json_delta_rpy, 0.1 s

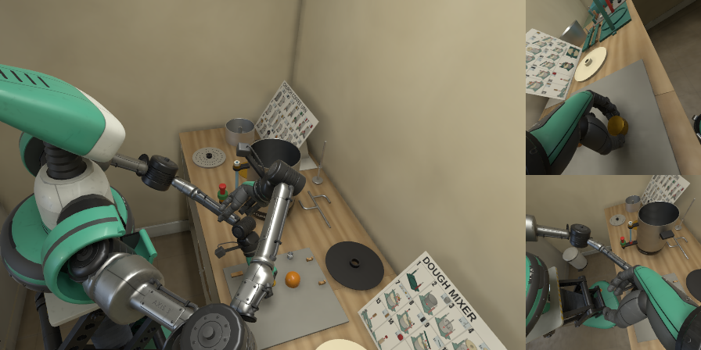R 307 -170 412, -68 17 -71, 58 72 -38, 29, tips 15 25 124, 24 69 125, 6 69 125, -10 40 66, -21 39 60. L 410 -198 29, 0 0 -100, -11 99 0, 33, tips 15 -21 124, 24 -69 126, 6 -69 126, -9 -40 65, -21 -39 59. Base. Camera 34 -704 1034, 45 63 -64, 84 -54 6

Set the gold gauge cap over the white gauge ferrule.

{"right": {"grip": 0.31}, "left": {"grip": 0.17, "thumb": {"thumb_x": 0.0, "thumb_y": -6.3, "thumb_z": -2.0}, "index": {"index_x": 0.0, "index_y": 3.0, "index_z": -1.1}, "middle": {"middle_x": -1.2, "middle_y": 3.2, "middle_z": -1.6}, "ring": {"ring_x": 0.0, "ring_y": 0.1, "ring_z": -3.1}, "little": {"little_x": -0.3, "little_y": 0.0, "little_z": -2.0}}}
